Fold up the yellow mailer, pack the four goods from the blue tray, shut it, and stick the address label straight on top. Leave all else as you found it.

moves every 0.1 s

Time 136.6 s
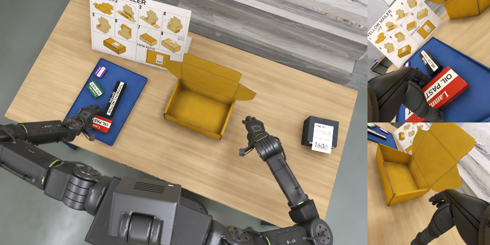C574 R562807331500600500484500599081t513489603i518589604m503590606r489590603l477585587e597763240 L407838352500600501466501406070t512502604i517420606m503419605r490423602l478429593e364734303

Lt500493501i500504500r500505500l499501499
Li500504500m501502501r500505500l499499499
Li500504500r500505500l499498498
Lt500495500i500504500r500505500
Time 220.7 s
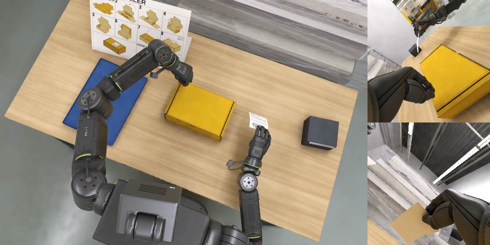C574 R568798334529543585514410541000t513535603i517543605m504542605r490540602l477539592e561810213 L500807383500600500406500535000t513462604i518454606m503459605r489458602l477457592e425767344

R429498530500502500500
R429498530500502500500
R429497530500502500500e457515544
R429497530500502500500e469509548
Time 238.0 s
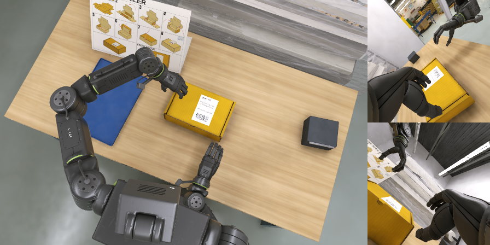C574 R527808314532559574523419554053t512506604i517571605m503572606r489572602l477574591e550811206 L490795367500600500407500536053t513494605i518427606m503428606r489427602l477426592e406758341

hold
hold
hold
hold
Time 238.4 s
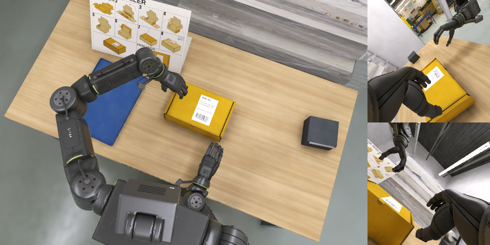C574 R527808314532559574523419554053t512506604i517571605m503572606r489572602l477574591e550812206 L490795367500600500407500536053t513493605i518427606m503428606r489427602l477426592e406758341

hold
hold
hold
hold
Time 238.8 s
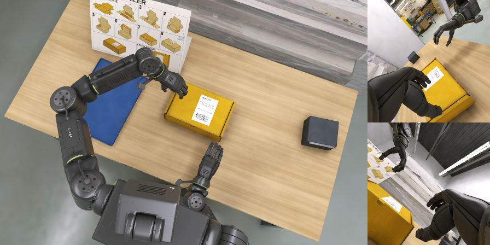C574 R527808314532559574523419554053t512506604i517571605m503572606r489572602l477574591e550812206 L490795367500600500407500536053t513494605i518427606m503428606r489427602l477426592e406758341

done
